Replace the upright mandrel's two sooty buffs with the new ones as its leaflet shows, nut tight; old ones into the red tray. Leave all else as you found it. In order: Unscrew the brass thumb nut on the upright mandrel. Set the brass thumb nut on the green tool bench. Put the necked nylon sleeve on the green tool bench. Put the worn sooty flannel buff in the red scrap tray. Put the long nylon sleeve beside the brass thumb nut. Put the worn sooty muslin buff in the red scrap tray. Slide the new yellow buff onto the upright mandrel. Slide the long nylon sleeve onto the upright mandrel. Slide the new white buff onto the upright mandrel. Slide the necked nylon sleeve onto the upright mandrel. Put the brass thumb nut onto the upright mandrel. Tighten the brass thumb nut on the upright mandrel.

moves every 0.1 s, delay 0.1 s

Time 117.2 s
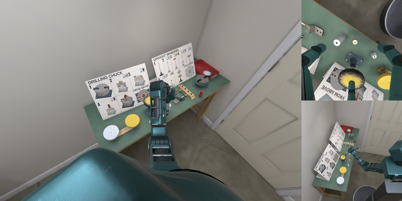C552 R522664371500599514418508443128t500428653i563536653m437536653e509632292 E546552

R486497497502498501500
R486497498502498500500
R486497500502498500500
R485498501502498501500
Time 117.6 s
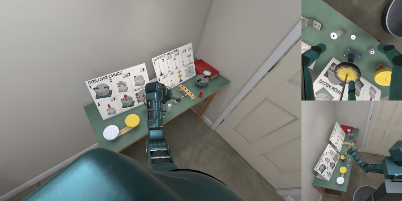C552 R517663371499599517420509441128t500428653i563536653m437536653e506633290 E546552

R485499502502498501500
R486498503502498500500
R487498505502498500500
R487498506502498501500
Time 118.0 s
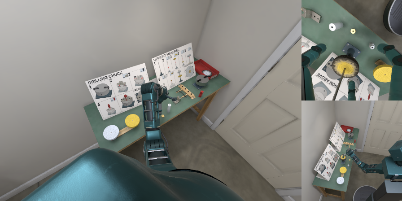C552 R511662372498598519421510439128t500428653i563536653m437536653e504633290 E546552

R487498506502498501500
R487498506502499500500
R487499506502499500500
R487499507502498501500
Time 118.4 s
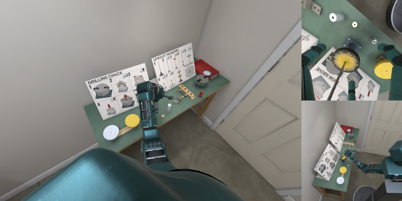C552 R505662375497598522423512438128t500428653i563536653m437536653e502632290 E546552

R489499506502498501500
R493499503
hold
hold
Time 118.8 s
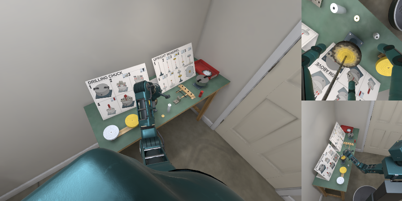C552 R502661376496597524424512437128t500428653i563536653m437536653e501632291 E546552

R500500500
R500502500
R500510501
R501519501
R501525500
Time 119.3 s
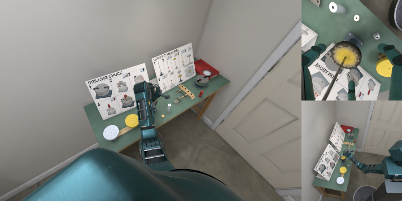C552 R502665377496597523424512437128t500428653i563536653m437536653e501633290 E546552

R500526500501500500500
R500522500
R500516500
R500508500
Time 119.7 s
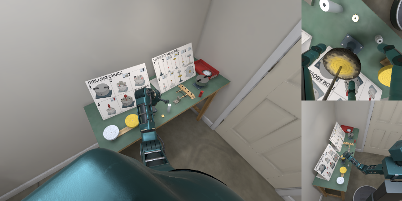C552 R502674377496597524424512437128t500428653i563536653m437536653e501634288 E546552

hold
R500500500
Rt500503500i498499500m502499500
Rt500509500i494496500m507496500
Rt500512500i490494500m510494500
Ri491495500m509495500
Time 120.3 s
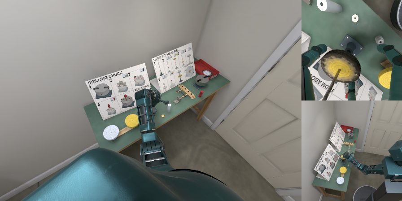C552 R502675377496597524424513437118t500434653i559534653m441534653e502634288 E546552

Rt500497500i498499500m502499500
Rt500503501i493496501m509495501
Rt500512500i484491500m518490500
Rt500516500i481489500m520488500
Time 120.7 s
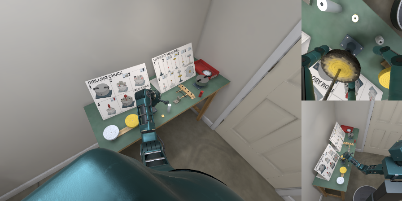C552 R502675377496597524424513437107t500436653i551529653m446531653e502634288 E546552

Rt500519499i481489497m524486497
Rt500521498i489494497m523486497
Rt500516499i500500499m517489498
Rt500512499i509505501m513491499
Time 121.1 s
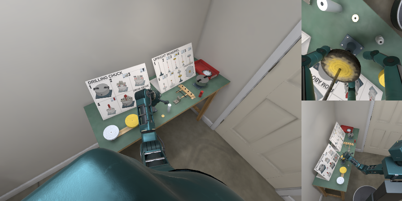C552 R502675377496597524424513437090t500438653i530518651m447531653e502634288 E546552

Rt500509500i511507502m511492500
R500497499t500507500i511506501m509494500
R500486499t500506500i508505500m508494500
R500474500t500505500i506503500m507495500
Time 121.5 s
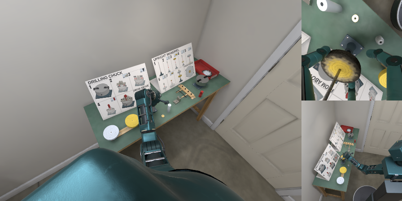C552 R502675377496597524424512437100t500438652i543525653m445532652e502634288 E546552

R500463500i504502500m506495500
R500459499i503502500m506496500
R500457500t500505501m505496501
R500457500t500504501i502501500m505496501
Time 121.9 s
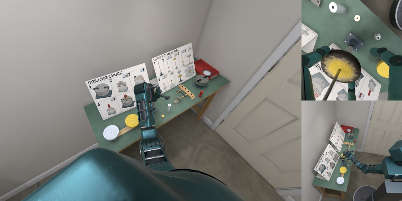C552 R502659377496597525423513437104t500437652i547527652m445532652e501631292 E546552

R500457500m505496500
R500458499t500505500i499500500m507495500
R500461500t500509500i495497500m511493500
R500467499t500513500i490494500m515490500
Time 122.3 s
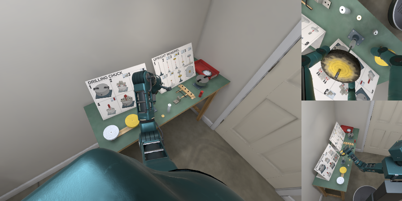C552 R502642377496597525424513437105t500437652i548528652m445532652e500625299 E546552

R502475494i492495500m514490500
R504483487500501500500t500510500i498499500m511492500
R508493474500502500500t500508500i503502500m509493500
R511503463500503500500t500507500i505503500m508494500
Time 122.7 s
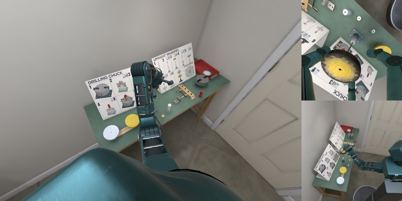C552 R503632373496597525423513438098t500438652i541523653m446531652e500625299 E546552

R512518460500504500500t500506500i505503500m507494500
R509532463t500505500i504503500m506495500
R503544469499501500500i504502500m505495501
R497550473t500505500m505496501
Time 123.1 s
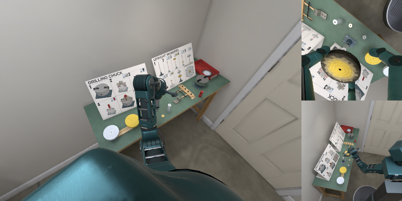C552 R507641358497597525421513441103t500437652i546527653m445532652e502636285 E546552

R493552476499499500500i502501500m505496500
R493549477t500504500m505496500
R494540481m506495500
R496529486500499500500t500506501i499499500m508494501
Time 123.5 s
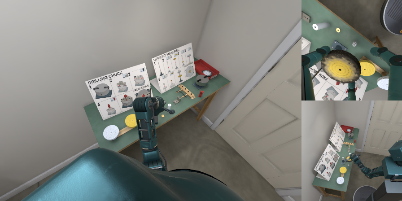C552 R505662347497597524421512440105t500437652i548528653m445532652e504644267 E546552

R498516493t500508501i496498500m510493501
Rt500510501i494497500m512492501
Rt500510500i494497500m512492500
Rt500508500i498499500m510493500
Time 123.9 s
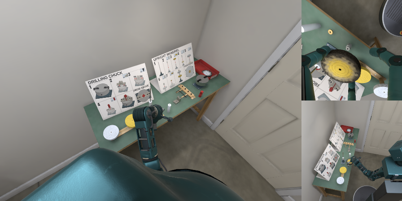C552 R504668345497597524422513439102t500437653i545526653m446531652e504645264 E546552

Rt500507500i502501500m508494500
Rt500506500i504502500m507494500
Rt500505500i504502500m506495500
Ri503502500m506495500
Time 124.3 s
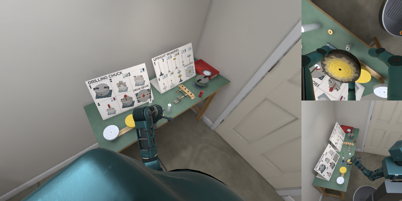C552 R504668345497597524422512439102t500437652i545526653m445532652e504645264 E546552

Rt500505500m505495500
Ri502501500m505496500
Rt500504500m505496501
Rm505496501
Rm506496501 B501500500
Rt500508500i497498500m509493500 B505500500
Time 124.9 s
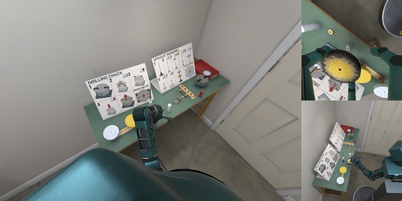C552 R504668345497597524422512439105t500437652i548528653m445532652e504645264 E546552

Rt500512500i492495500m514491500 B512500500
Rt500513500i490494499m516489500 B519500500
Rt500511500i495497500m513491500 B525500500
Rt500509500i501501500m511492500 B531500500
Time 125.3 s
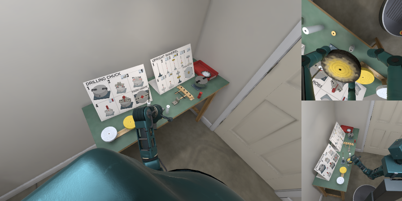C552 R504668345497597524422513439097t500438652i540523652m446531652e505645264 E546552

Rt500507500i505503500m509494500 B537500500
Rt500506500i506503500m507494500 B543500500
Ri505503500m506495500 B548500500
Rt500505500i504502500m506495500 B553500500
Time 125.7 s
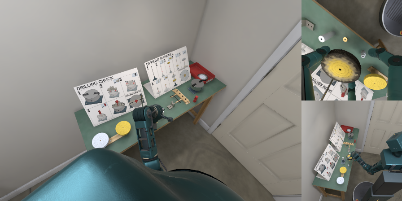C552 R504668345497597524422513439102t500437652i545526652m445532652e505645264 E546552

R501500501m505495500 B557500500
Ri502501500m505496500 B561500500
Ri502501500m505496500 B565500500
Rt500504501m505496501 B569500500
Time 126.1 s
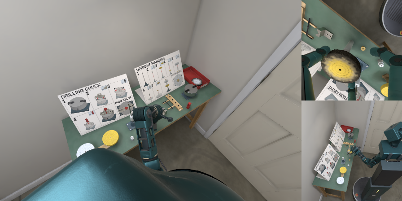C552 R504668345497597524422513439105t500437652i548528652m445532652e505645264 E546552

Rm505496501 B571500500
Rm506495500 B574500500
Rt500508500i496498500m510493500 B575500500
Rt500512500i491495500m515490500 B577500500
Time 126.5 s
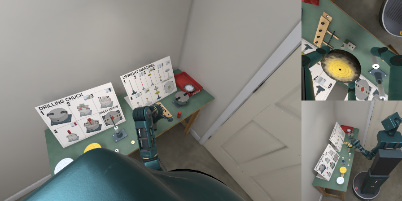C552 R504668345497597524422512439105t500437653i548528652m446531652e504645264 E546552

Rt500514500i490494500m516490500 B577500500
Rt500511500i495497500m513491500 B577500500
Rt500509500i502501500m510493500 B576500501
Rt500507500i505503500m508494501 B575500501
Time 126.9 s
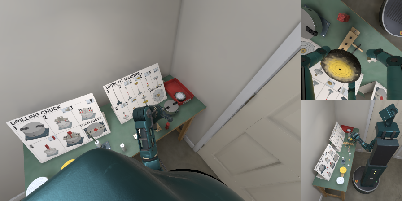C552 R504668345497597524421512439098t500437652i540523652m446531652e504645264 E546552

Rt500506500i506503500m507494501 B574500500
Ri505503500m506495500 B572500500
Rt500505500m506495500 B569500500
Ri503502500m506495500 B566500500
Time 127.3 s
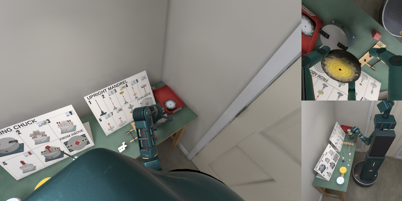C552 R503668345497597524421512439103t500437652i547527652m445532652e504645263 E546552

Rt500504500m505496500 B562500500
Rm505496500 B558500500
B554500500
Rm505496501 B549500500
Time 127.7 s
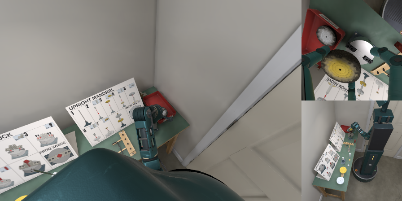C552 R503668345497597524422512439105t500437652i548528652m445532652e504645263 E546552

Rm506496501 B544500500
Rt500506500i499499500m507495501 B538500500
Rt500509500i495497500m511492500 B532500500
Rt500511500i492495500m514491500 B526500500
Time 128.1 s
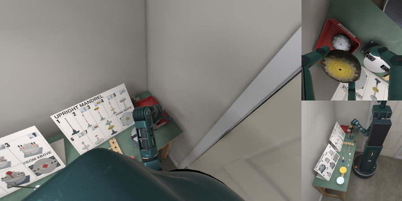C552 R503668345497597524421512439104t500437652i548528652m445532652e503645262 E546552

Rm514491500 B520500500
Rt500509500i499499500m511493500 B513500500
Rt500507500i503502500m509494500 B507500500
Rt500506500i505503500m507494500
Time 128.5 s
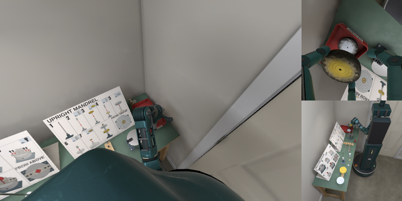C552 R503668345497597524421512439099t500438652i542524652m446531652e503645263 E546552

Ri505503500m506495500
Rt500505501m506495501
Ri503502500m505495501
Rm505496501
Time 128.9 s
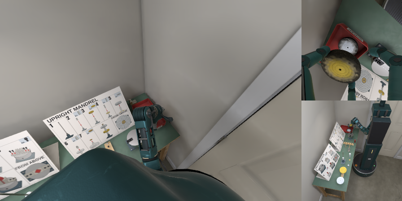C552 R504668345497597524422512439104t500437652i547527653m445532652e504645264 E546552

Rt500504500m505496500
Rm505496500
Rt500508500i496498500m510493500
Rt500511500i492496500m513491500
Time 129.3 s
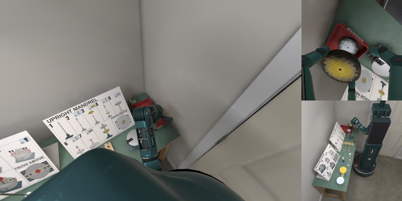C552 R504668345497597524422512439104t500437652i548528653m445532652e504645264 E546552

Rt500512500i492495500m514491500
R499501502499500500500t500510500i497498500m512492500
R496506509496501500500t500508500i502501500m509493500
R491513519492502500500t500507500i504503500m508494500
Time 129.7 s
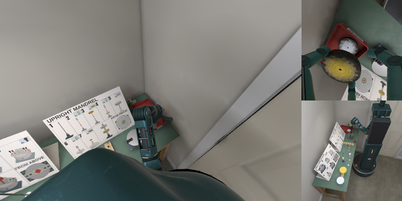C552 R503669346497598522421511439099t500438652i542524653m446531652e504645266 E546552

R486520530488504499500t500506500i505503500m507494500
R484524536485505499500t500505500i504502500m506495501
R484524535485505498500i503502500m506495501
R486523531486505498500t500504501m505496501
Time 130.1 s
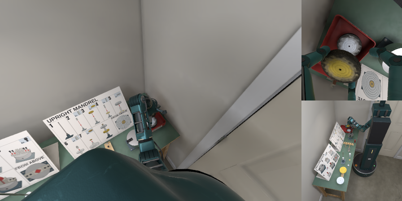C552 R497678359499600502418500443104t500437652i547527653m445532652e498635285 E546552

R490521523489505499500i502501500m505496500
R493520514491504499500t500504500m505496500
R497523506495503500500t500505500m506496500
R499526502498501500500t500508500i497498500m509494501
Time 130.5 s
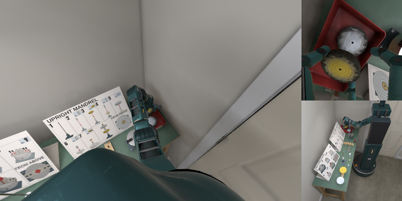C552 R494687366500599488414494449105t500437652i548528653m445532652e495623300 E546552

R501525500t500511500i493496500m513491500
R500520500t500512500i493496500m513491500
R500514500t500509500i497498500m511492500
R500511500t500507500i502501500m509493500
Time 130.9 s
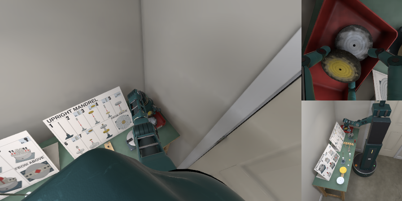C552 R494696366500599487414494449099t500437652i542524653m446531652e494621302 E546552

R500507500t500506500i504502500m507494500
Rt500506500i504503500m506495500
Rt500505500i504502500m505495500
Rm505495501
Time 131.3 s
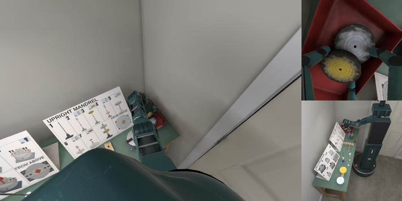C552 R494698366500599488414494449103t500437652i546527653m445532652e494621302 E546552

Ri502501500m505496501
Rt500504501i502501500m505496501
Rt500502500i501500500m503497500
Rt500501500i499500500m501499500
Rt500499500i499500500m499500500
Rt500499500i501500500m499501500
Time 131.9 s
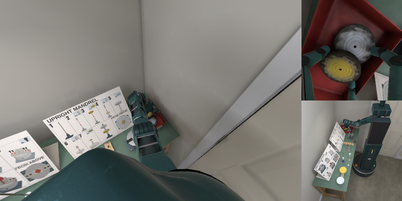C552 R494698366500599488414494449106t500436652i548528653m445532652e494621302 E546552

Rt500498500i502501500m498501500
R500500500t500497500i503502500m498501500
Rt500494500i509505500m494503500
Ri511506500
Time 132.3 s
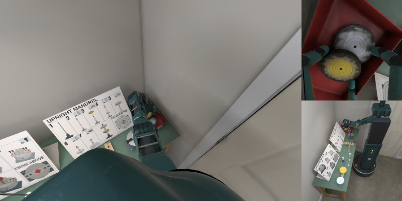C552 R494698366500599488414494449111t500433652i550529653m442533652e494621302 E546552

Rt500498500m497502500
Rm501500500
hold
hold
hold
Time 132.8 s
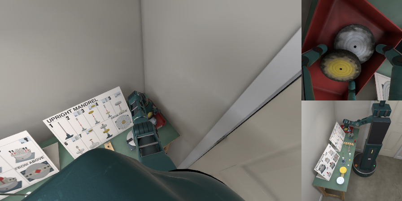C552 R494698366500599488414494449123t500430652i560535653m439535652e494621302 E546552

hold
R500489500
R500477500t500498500i502501499m498501500
R501473498502499500500
R501474494504498501500t500498500i502501500
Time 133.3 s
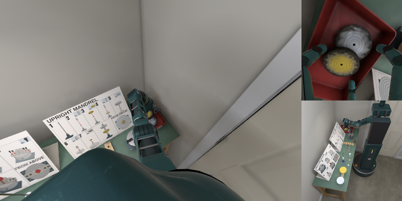C552 R494690366500599489415495448126t500429652i561535652m438536652e495624299 E546552

R502477484506496501500
R503478475508494501500
R505478467510493501500
R506475462512493502500
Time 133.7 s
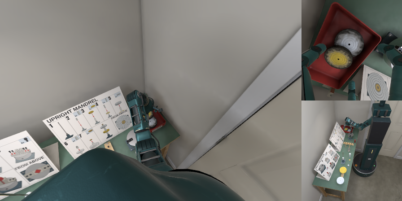C552 R495681357499600501419500442128t500428652i562536652m438536652e498636283 E546552

R506473459513492502500
R506473457513492502500
R506476462511493501500
R505482470508495501500
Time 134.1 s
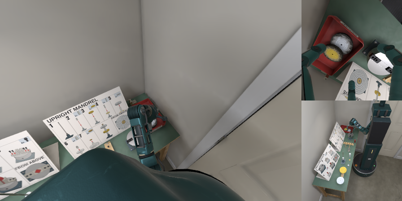C552 R497670341496598519425510434128t500428652i562536653m438536652e503646262 E546552

R502489482505496501500
R501495492
R500499499
hold
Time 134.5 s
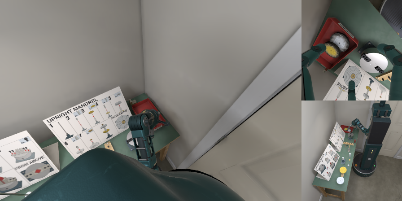C552 R498666336494597524428512432128t500428652i562536653m438536652e505647256 E546552

hold
hold
hold
B497500500
B492500500
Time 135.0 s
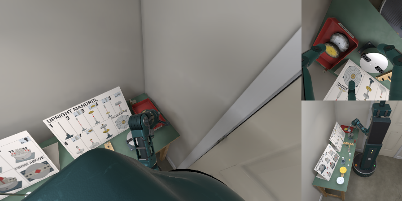C552 R498667336494597524428512432128t500428652i562536653m438536652e504647257 E546552

B485500500
B478500500
B472500500
B466500499
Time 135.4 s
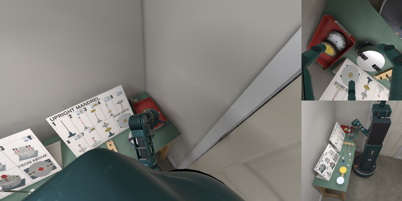C552 R498667336494597523428512432128t500428652i562536653m438536652e503647255 E546552

B461500499
B455500499
B451500500
B446500500
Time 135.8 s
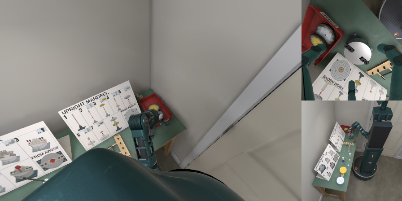C552 R498667336494597523428512432128t500428652i562536653m438536652e502647254 E546552

B441500499
B437500499
B434500499
B431500499
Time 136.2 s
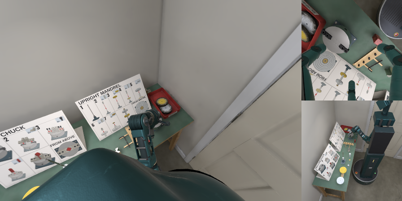C552 R498667336494597523428512432128t500428652i562536653m438536652e502647254 E546552

B428500499
B425500499
B424500499
B424500499
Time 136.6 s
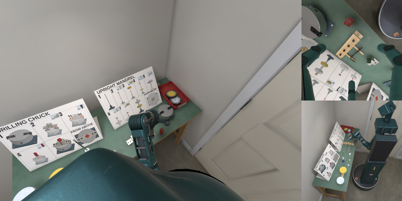C552 R498667336494597523428512432128t500428652i562536653m438536652e502647254 E546552

B424500499
B423500499
B423500499
B425500500
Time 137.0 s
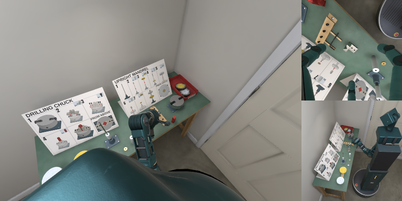C552 R498667336494597523428512432128t500428652i562536653m438536652e502647254 E546552

B427500500
B429500499
B432500499
B435500499
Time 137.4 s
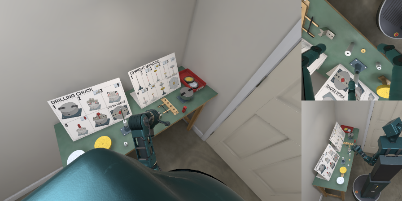C552 R498667336494597524428512432128t500428652i562536653m438536652e502647254 E546552

B439500499
B443500499
B447500500
B452500500
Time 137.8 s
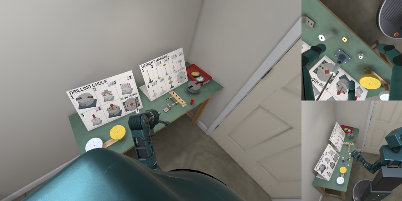C552 R498667336494597524428512432128t500428652i562536653m438536652e503647255 E546552

B457500500
B463500499
B469500499
B475500500
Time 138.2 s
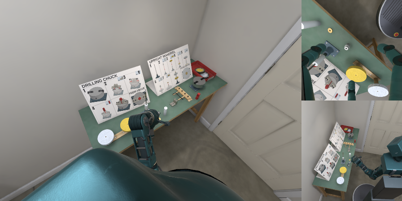C552 R498667336494597524428512432128t500428652i562536653m438536652e504647256 E546552

B481500500
B488500500
B494500500
hold
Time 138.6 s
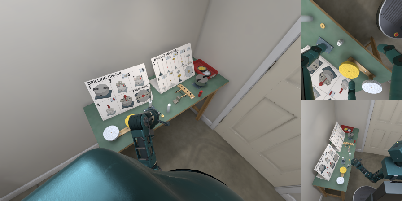C552 R498667336494597524428512432128t500428652i562536653m438536652e505647257 E546552

hold
hold
hold
hold
